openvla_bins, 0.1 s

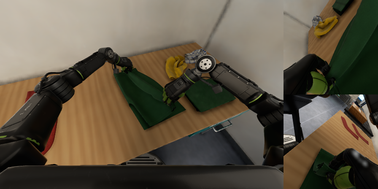R 149 40 535, 0 58 82, -92 32 -22, 0, tips 16 44 122, 20 59 125, 4 59 125, -13 54 122, -28 56 110. L -104 -159 764, -9 39 92, -92 33 -23, 0, tips 16 -44 122, 20 -60 125, 4 -58 125, -13 -54 122, -28 -56 109. Base. Head 0 54. Camera 1389, 0 -58 -81

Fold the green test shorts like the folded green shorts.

131 130 134 128 128 128 0 128 128 128 128 128 128 128 128 128 128 128 128 128 128 128 129 128 129 128 128 128 1 128 128 128 128 128 128 128 128 128 128 128 128 128 128 128 128 128 128 128 128
